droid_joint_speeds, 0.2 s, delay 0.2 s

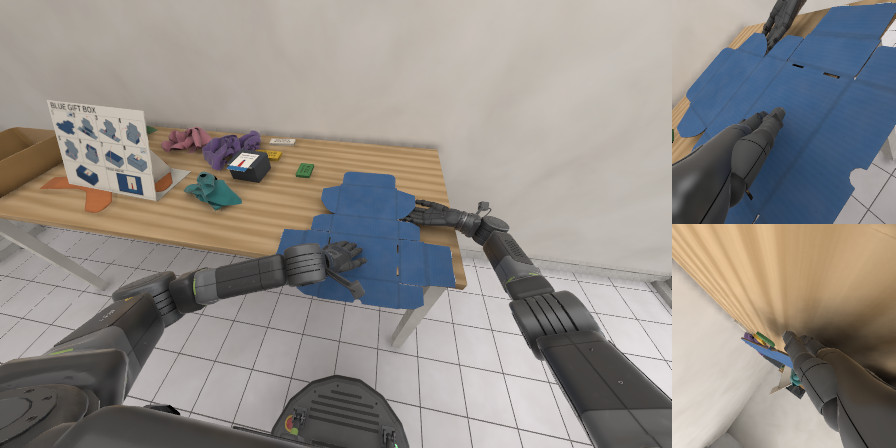R joints 55 18 -33 29 134 -70 73, 669 -144 906, 30 73 61, 24 57 -79, 30, tips 56 103 74, 27 144 97, 4 153 102, -17 142 101, -39 123 86. L joints 44 34 -66 123 23 -81 52, 399 59 803, -1 1 -100, -93 37 1, 30, tips 56 -104 74, 27 -144 97, 4 -153 102, -18 -144 97, -39 -121 88. Torso joints 270. Base. Head 10 45. Camera 102 13 1358, 66 12 -75, 17 -99 -1

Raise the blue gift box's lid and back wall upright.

[0.01, -0.01, 0.00, -0.03, 0.00, -0.01, -0.01, 0.69, 0.000, 0.000, 0.000, 0.000, 0.000, 0.000, 0.000, 0.000, 0.000, 0.000, 0.000, 0.000, -0.006, 0.003, -0.005, -0.06, 0.01, -0.03, -0.08, -0.06, 0.11, -0.01, 0.69, 0.000, 0.000, 0.000, 0.000, 0.000, 0.000, 0.000, 0.000, 0.000, 0.000, 0.000, 0.000, 0.000, 0.000, 0.000, 0.000, 0.000, 0.000, 0.00, 0.00, 0.00]
